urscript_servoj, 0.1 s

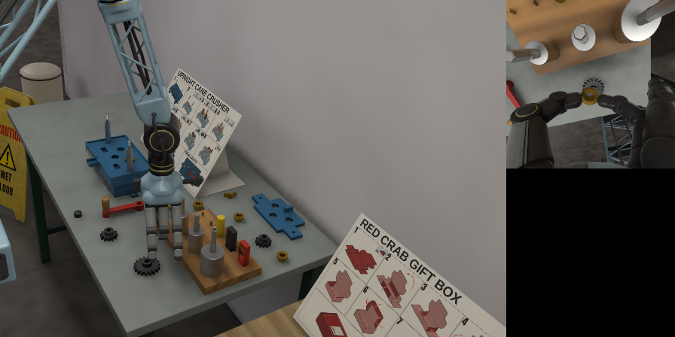R joints -26 41 -16 128 39 16 85, 547 105 119, 1 0 -100, -33 -95 0, 24, tips 0 -26 158, 30 106 171, 0 21 161, -30 98 175. Torso joints 596. Base. Camera 86 -879 973, 51 69 -52, 83 -54 10
servoj([-0.4485, 0.7076, -0.2720, 2.2256, 0.6847, 0.2807, 1.4783])
rq_move(216)
set_thumb([0.000, -0.026, 0.158])
set_index([0.030, 0.106, 0.171])
set_middle([0.000, 0.021, 0.161])
set_ring([-0.030, 0.098, 0.175])
set_torso([0.596])
set_base([0.000, 0.000, 0.0000])

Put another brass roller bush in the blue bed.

servoj([-0.5687, 0.6726, -0.3209, 2.1891, 0.6000, 0.3561, 1.4825])
rq_move(240)
set_thumb([0.000, -0.017, 0.154])
set_index([0.030, 0.105, 0.172])
set_middle([0.000, 0.006, 0.153])
set_ring([-0.030, 0.096, 0.175])
